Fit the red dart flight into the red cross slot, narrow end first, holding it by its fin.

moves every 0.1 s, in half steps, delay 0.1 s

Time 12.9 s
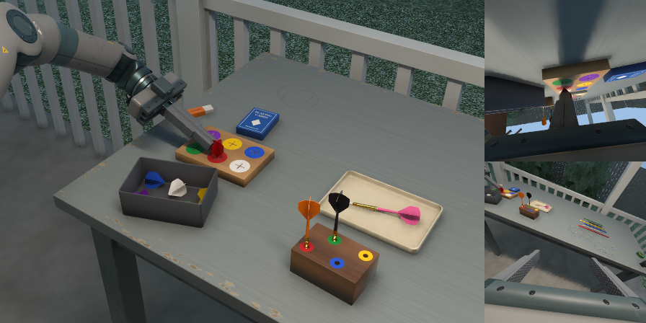C538 R550631277543558569589485458128e488649176 L485675489575546452555498584000e406600454

L496500499
hold
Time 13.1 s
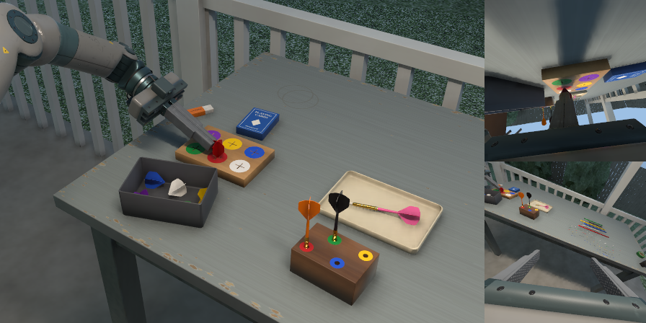C538 R550631277543558569589485458128e488649176 L486675489575546452555498584000e406600454

hold
hold
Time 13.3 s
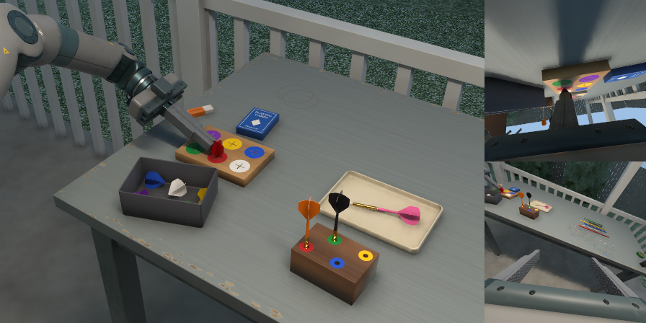C538 R550631277543558569589485458128e488649176 L485675489575546452555498584000e406600454

L499500497
L499504497500502500500
L499506497
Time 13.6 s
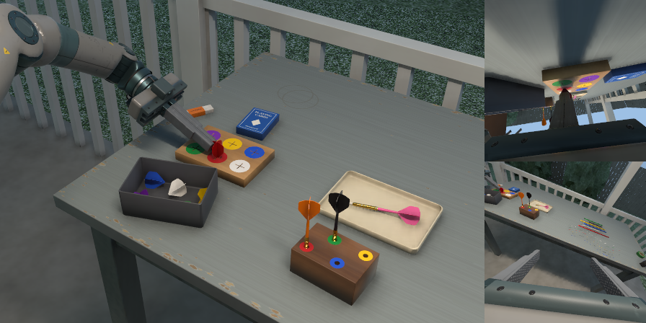C538 R550631277543558569589485458128e488649176 L485676489575546452555498584000e407600454

L499508497
L499506497
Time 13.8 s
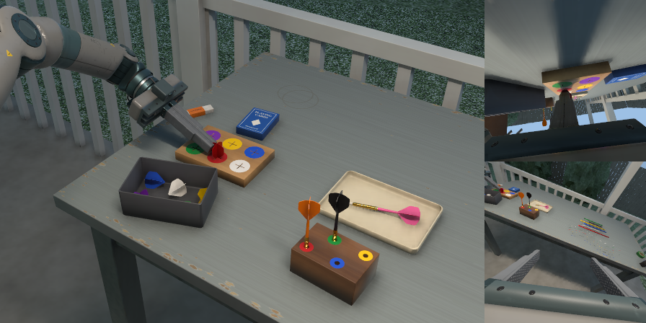C538 R550631277543558569589485458128e488649176 L485677489574546452555498583000e408601454

L498506499
hold
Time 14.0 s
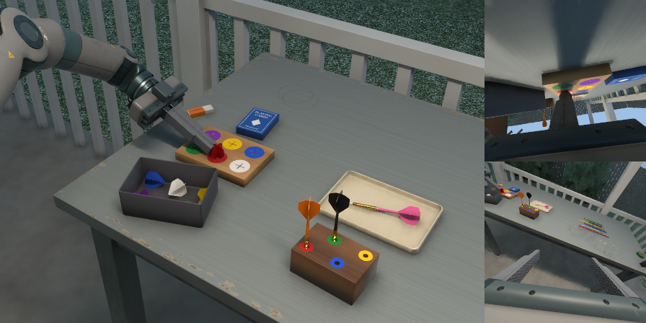C538 R550631277543558569589485458128e488649176 L485677489574546452555498583000e408602454

hold
hold
